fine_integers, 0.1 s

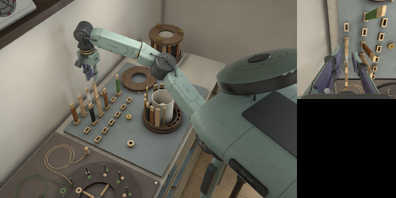R 812 223 1049, 0 0 -100, -90 -43 0, 24. Base. Camera -141 603 1916, 56 -42 -72, -60 -80 0
81198,22322,104862,26529,-16807,-38,2404,0,0,0

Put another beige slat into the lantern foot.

81159,22219,102419,26526,-16809,-37,2404,-12,-22,0
